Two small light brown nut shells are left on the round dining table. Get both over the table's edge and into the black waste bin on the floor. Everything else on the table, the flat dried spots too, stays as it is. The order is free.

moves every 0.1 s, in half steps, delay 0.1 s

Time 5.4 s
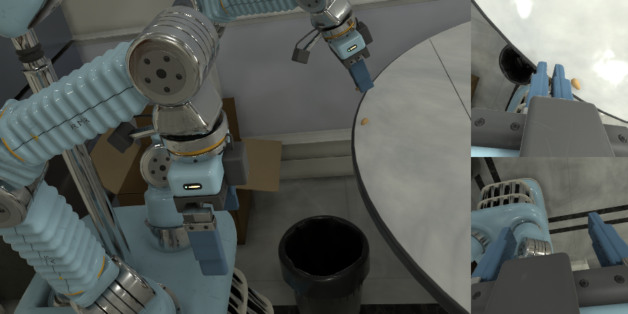C534 R474599354500600500488500401094e406578371 L541620469534594505515500401009e459586512

hold
L498498501
hold
L486498496500502500497
L466498485500502500505
L441504472499506498500
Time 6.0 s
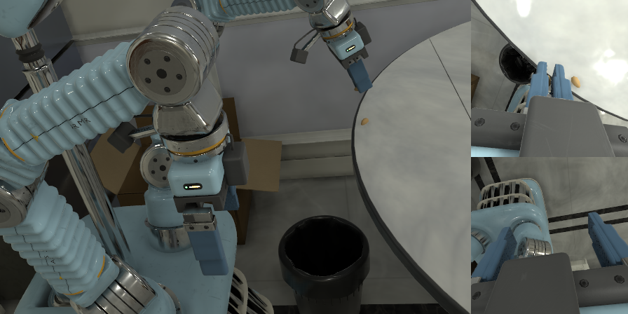C534 R474599354500600500488500401094e406578371 L540620468534594505514500401009e459586512

L419518462499510498500
L415544461499514498500
L428572470500516500500
L453596483501518502500
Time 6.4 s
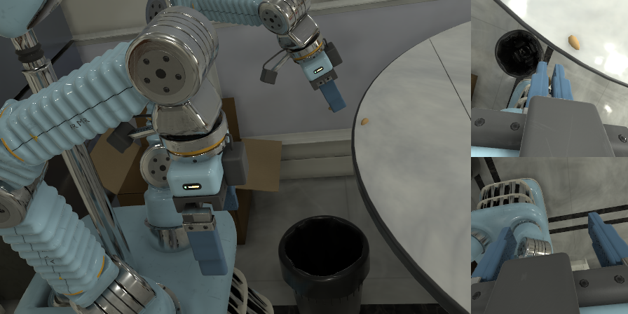C534 R474599354500600500488500401094e406578371 L523629460536593502505500400009e444581514

L474608496499518504500
L487612506499518504500
L495614512499518504500
L496614516499516504500
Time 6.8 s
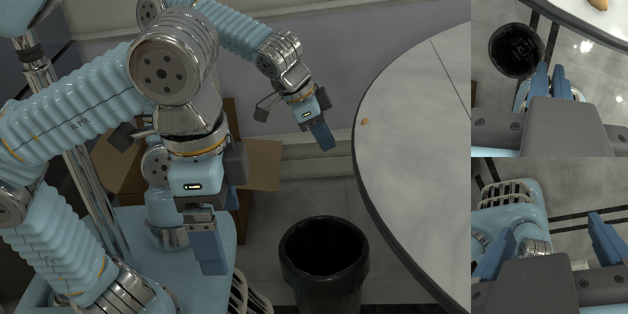C534 R474599354500600500488500401094e406578371 L520649460534594499494501400009e442581515

L496612520500514506500
L492610523500514508500
L489610526503514510500
L488608529503514510500e555524517
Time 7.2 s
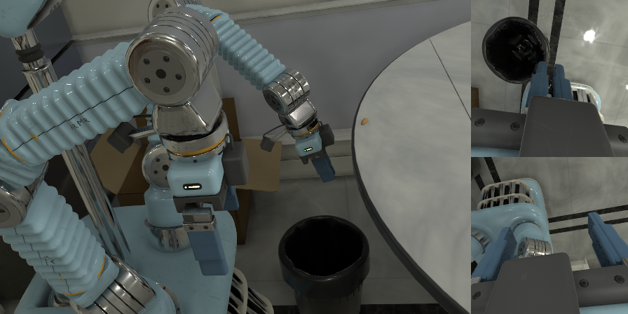C534 R474599354500600500488500401094e406578371 L519676465528596496483501402009e450584517

L487608531503512510500e560530519
L487608531503512510500
L485608532504512511500
L483608534504512511500
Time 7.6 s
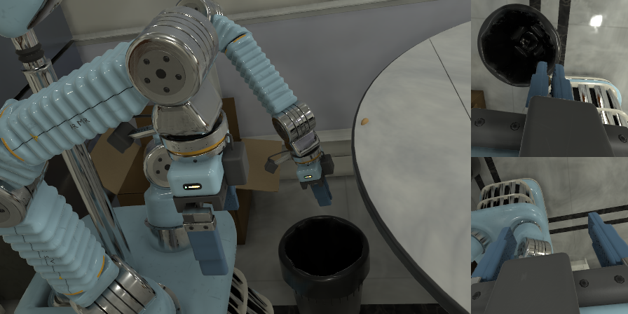C534 R474599354500600500488500401094e406578371 L516696471521598496475501403009e460588519

L482606537504512511500
L482608537504512513500
L482608537504510513500e571564514
L483606539504510513500e569570514
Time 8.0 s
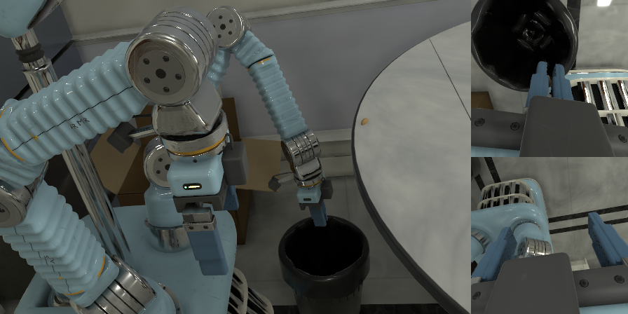C534 R474599354500600500488500401094e406578371 L513719478511599496466500406009e474598522

L481606539506512513500e565574514
L484598536505512511500
L486578529503508510500
L491550519502504506500
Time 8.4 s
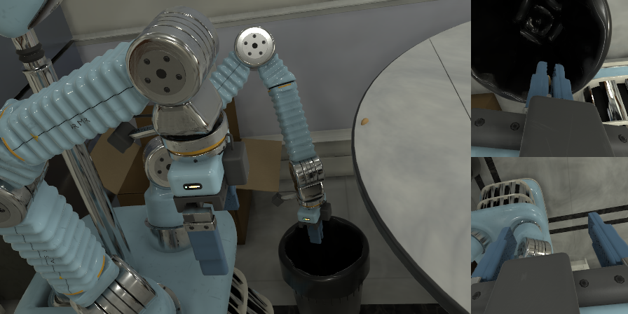C534 R474599354500600500488500401094e406578371 L509742486501600499459500409009e489616525

L494522508
hold
hold
hold
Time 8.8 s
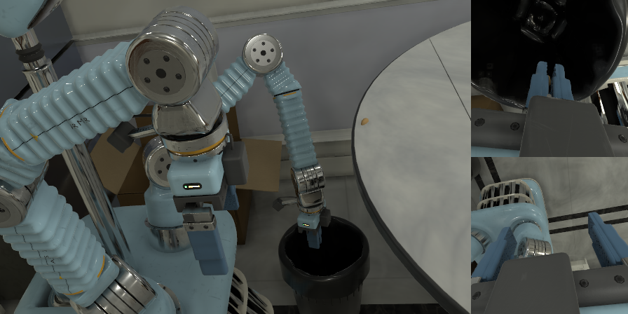C534 R474599354500600500488500401094e406578371 L509746487500600500458500409009e491618525

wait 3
L502496499
hold
L500498500
hold
L498498501500502500519
